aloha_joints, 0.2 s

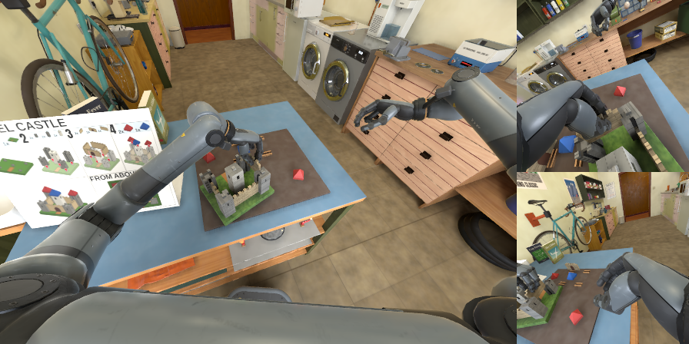R joints 50 69 -36 66 134 -71 -6, 635 -317 234, -28 74 -61, 93 35 1, 16, tips 17 30 123, 25 63 124, 6 63 125, -13 40 67. L joints 32 41 -31 119 63 -73 10, 526 42 151, -12 -17 -98, -64 77 -6, 3, tips 17 -36 123, 24 -55 125, 6 -55 124, -14 -43 56. Torso joints 775. Base. Head 3 52. Camera 126 4 591, 62 4 -78, 6 -100 0
[0.555, 0.713, -0.536, 2.071, 1.098, -1.276, 0.175, 0.03, 0.017, -0.036, 0.123, 0.024, -0.055, 0.125, 0.006, -0.055, 0.124, -0.014, -0.043, 0.056, 0.865, 1.212, -0.628, 1.157, 2.335, -1.245, -0.104, 0.16, 0.017, 0.030, 0.123, 0.025, 0.063, 0.124, 0.006, 0.063, 0.125, -0.013, 0.040, 0.067, 0.775, 0.000, 0.000, 0.000, 0.058, 0.900]

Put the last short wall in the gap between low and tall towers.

[0.553, 0.712, -0.538, 2.070, 1.096, -1.274, 0.174, 0.00, 0.019, -0.049, 0.119, 0.023, -0.048, 0.122, 0.006, -0.049, 0.122, -0.013, -0.043, 0.056, 0.865, 1.212, -0.628, 1.156, 2.335, -1.246, -0.104, 0.17, 0.017, 0.030, 0.123, 0.025, 0.063, 0.124, 0.006, 0.063, 0.125, -0.013, 0.041, 0.066, 0.775, 0.000, 0.000, 0.000, 0.058, 0.900]
